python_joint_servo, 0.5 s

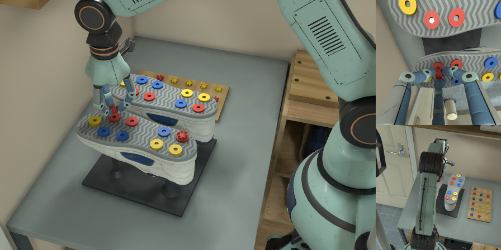R joints -6 26 89 -1 59 -134, 530 51 231, 0 0 -100, -77 64 -1, 17, tips 0 -15 147, 15 9 146, -15 9 147. Torso joints 303. Base. Camera 144 714 895, 21 -69 -70, -95 -30 1
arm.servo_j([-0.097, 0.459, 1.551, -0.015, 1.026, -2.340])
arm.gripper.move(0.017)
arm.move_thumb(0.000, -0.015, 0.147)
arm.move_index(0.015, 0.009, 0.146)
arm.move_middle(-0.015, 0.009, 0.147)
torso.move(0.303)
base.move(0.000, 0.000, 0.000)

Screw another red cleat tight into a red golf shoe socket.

arm.servo_j([-0.096, 0.485, 1.564, -0.025, 0.989, -2.198])
arm.gripper.move(0.002)
arm.move_thumb(0.000, -0.011, 0.145)
arm.move_index(0.010, 0.006, 0.144)
arm.move_middle(-0.008, 0.005, 0.144)
